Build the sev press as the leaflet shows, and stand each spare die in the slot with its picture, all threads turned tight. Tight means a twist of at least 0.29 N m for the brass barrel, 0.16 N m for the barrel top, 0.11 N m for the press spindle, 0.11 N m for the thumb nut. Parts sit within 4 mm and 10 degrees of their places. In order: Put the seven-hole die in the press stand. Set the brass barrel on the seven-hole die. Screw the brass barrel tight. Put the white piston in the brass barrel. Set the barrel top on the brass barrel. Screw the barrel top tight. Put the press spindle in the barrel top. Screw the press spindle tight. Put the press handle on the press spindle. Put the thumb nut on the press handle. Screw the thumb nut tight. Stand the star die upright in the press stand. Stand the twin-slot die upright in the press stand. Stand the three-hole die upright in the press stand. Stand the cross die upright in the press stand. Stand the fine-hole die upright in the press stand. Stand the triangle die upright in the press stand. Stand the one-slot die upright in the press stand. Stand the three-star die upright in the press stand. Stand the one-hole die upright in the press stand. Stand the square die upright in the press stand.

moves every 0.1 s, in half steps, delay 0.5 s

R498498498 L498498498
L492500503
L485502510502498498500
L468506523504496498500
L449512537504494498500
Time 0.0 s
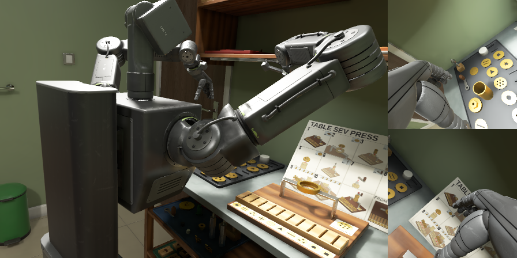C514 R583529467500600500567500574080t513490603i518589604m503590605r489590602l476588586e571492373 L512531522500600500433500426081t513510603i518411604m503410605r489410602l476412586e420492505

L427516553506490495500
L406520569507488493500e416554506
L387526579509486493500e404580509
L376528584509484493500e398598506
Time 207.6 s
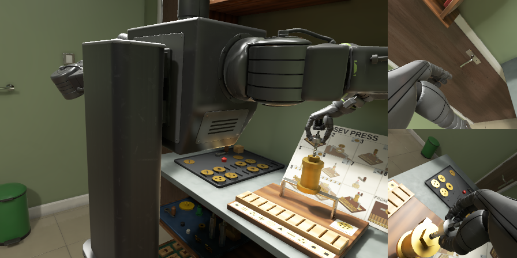C514 R599550447500600500433500574022t513521604i520556605m505556605r491534554l482533549e610496358 L453515551516594530457534417081t513510603i518411604m503410605r489410602l476412586e399518464

R500504496502626502500t501513497i499494499m499492497r500500498e494464503
R500504498502632502500t501514496r500501498l500500498
R502504500504640500500i499493498m500491497r500501498l500501498
R502502500504644498500e496494579
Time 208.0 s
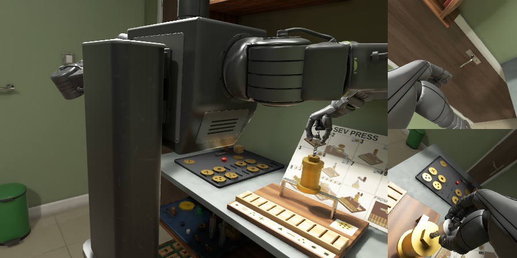C514 R600550447501600499453502588021t513522604i520556605m506556605r491534551l483534546e610493355 L453515551516594530457534417081t513510603i518411604m503410605r489410602l476412586e399518464

R502502500504646496500r500501499e481464612
R502504498502646496500e459426637
R502504498500646496500e434404649
R502502496498642496500e414404649
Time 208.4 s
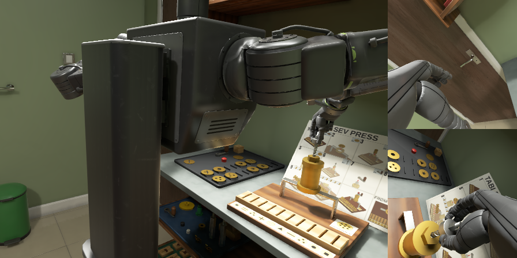C514 R599550446500600498523502597021t513522604i520556605m505556605r492534549l482534544e609485353 L453515551516594530457534417081t513510603i518411604m503410605r489410602l476412586e399517464

R502500496498608496500e426432612
R502500496500564496500
R502500496500528498500
hold
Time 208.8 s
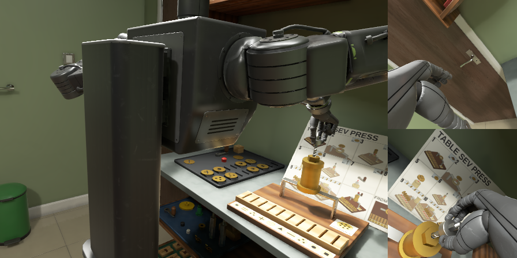C514 R600551447499600500587501550021t512522604i520555605m505555605r492536548l482535543e607481369 L453515551516594530457534417081t513510603i518411604m503410605r489410602l476412586e399517464

Rt503515496i499496499r500501499
hold
Rt502510498i500498500m500496499
Rt500502500i500499500m500499500r500499500e493492507
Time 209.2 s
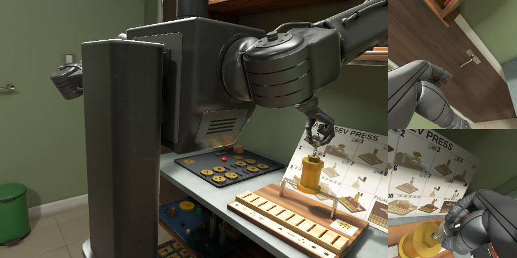C514 R600551447500600500599500487021t511521604i520554604m505555605r492536547l482535543e596468387 L453515551516594530457534416081t513510603i518411604m503410605r489410602l476412586e399517464

R502500496498484500500t500499500i500501500m500501500
R502500498498442500500t500499500m500501500e505478469
R500500496500398502500t500498500i500502500m500502500
R496500496500370502500t500498500i500503500m500503500e552518393
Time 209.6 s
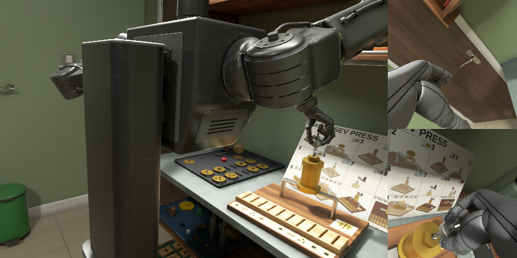C514 R600551447501600501599500483021t512521604i520554605m505555605r492536547l482535543e595468389 L453515551516594530457534417081t513510603i518411604m503410605r489410602l476412586e399517464

R495498494500360502500t500498500i500503500m500504500e566550369
R497498494500356500500e563570363
R499498494502358500500t500500499i500503500m500503500r500500501l500500502e546566377
R497500494502366500500t500501500r500499505l500499502e527548407
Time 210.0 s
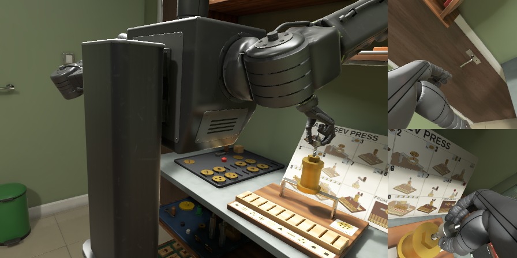C514 R600552447501600500600499493025t512518604i520555605m505556605r492535547l482535543e595466387 L453515551516594530457534417081t513510603i518411604m503410605r489410602l476412586e399517464

R498498496502374500500i500503500m500502500r500499504l500498505
R500496498504384500500t501500500l500499503e510530459
R502494502504390500500r500500502e517564468
R502496500504392502500l501500501e522604478
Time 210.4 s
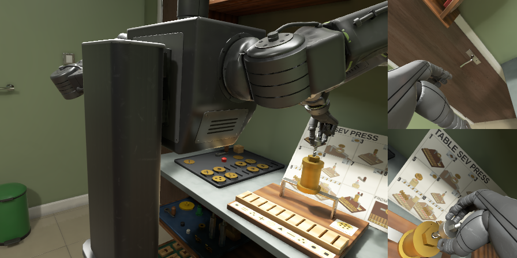C514 R600552447499600499577501563030t512516605i520558605m505560605r492535547l482535543e604471369 L453514551516594530457534417081t513510603i518411604m503410605r489410602l476412586e399517464

R502498496502382504500r500500502l501500501
R501498494504380504500r500500502l500500501
R498496496504410504500l500500501
R496496498504450504500r500500502l500500501
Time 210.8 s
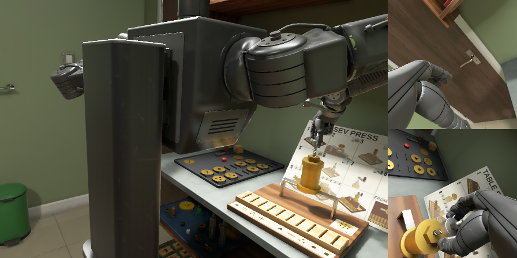C514 R599552446500600497514503599032t512517604i520562605m505562605r492534551l482533547e607477356 L453515551516594530457534417081t513510603i518411604m503410605r489410602l476412586e399517464

Rl500500501
Rl500500501
hold
Ri500501501m500499500
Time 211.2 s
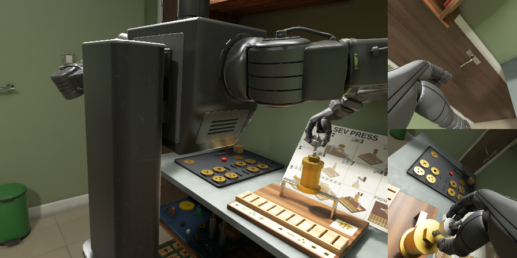C514 R600552446501600498452502588033t513516604i520562605m505562605r492534553l482533548e610493355 L453514551516594530457534417081t513510603i518411604m503410605r489410602l476412586e399518464

Rt500504501i500496501m500495500r500499500
Rt500504500i500496500
Rt500504500i500494500m500495500
Rt500505500i500494500m500495500
